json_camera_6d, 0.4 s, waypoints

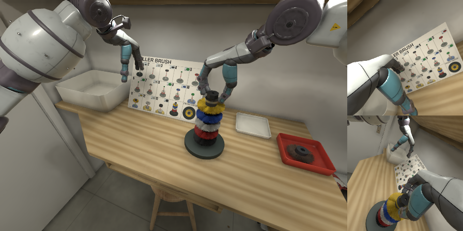R 133 -75 473, -4 76 65, -62 -53 58, 47, tips 21 24 153, 34 92 155, 9 92 155. L -174 -187 605, 0 80 60, -25 58 -77, 119, tips 22 14 152, 30 -130 154, 6 -130 154. Camera 1255, 0 -80 -60
{"right": {"position": [0.133, -0.075, 0.473], "rotation": [-0.780, 0.381, -0.497, -0.624, -0.525, 0.578], "gripper": 0.047, "thumb": [0.021, 0.024, 0.153], "index": [0.034, 0.092, 0.155], "middle": [0.009, 0.092, 0.155]}, "left": {"position": [-0.174, -0.187, 0.605], "rotation": [0.968, 0.152, -0.200, -0.251, 0.585, -0.771], "gripper": 0.119, "thumb": [0.022, 0.014, 0.152], "index": [0.030, -0.130, 0.154], "middle": [0.006, -0.130, 0.154]}}

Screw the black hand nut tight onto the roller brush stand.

{"right": {"position": [0.133, -0.075, 0.473], "rotation": [-0.794, 0.370, -0.482, -0.606, -0.534, 0.589], "gripper": 0.028, "thumb": [0.021, 0.036, 0.153], "index": [0.034, 0.080, 0.155], "middle": [0.009, 0.084, 0.155]}, "left": {"position": [-0.174, -0.187, 0.604], "rotation": [0.968, 0.152, -0.200, -0.252, 0.585, -0.771], "gripper": 0.119, "thumb": [0.022, 0.014, 0.152], "index": [0.030, -0.130, 0.154], "middle": [0.006, -0.130, 0.154]}}
